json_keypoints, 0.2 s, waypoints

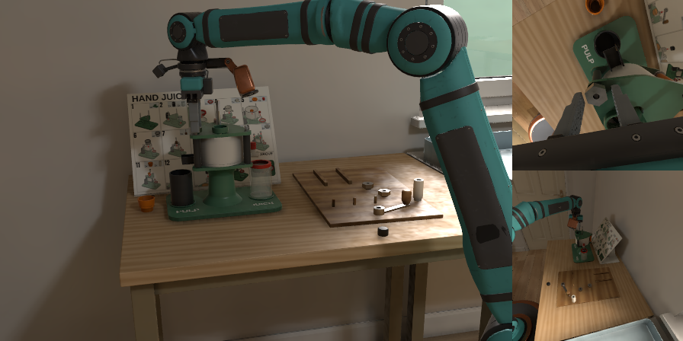R 639 503 227, 0 0 -100, 96 -28 0, 40. Camera -672 712 505, 92 -25 -29, -27 -96 -3
{"arm": {"points": [639.4, 502.4, 346.7, 610.7, 510.8, 226.7, 668.1, 494.2, 226.7]}}

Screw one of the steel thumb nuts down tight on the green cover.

{"arm": {"points": [639.1, 503.3, 346.0, 609.9, 510.7, 226.1, 667.9, 496.1, 226.0]}}
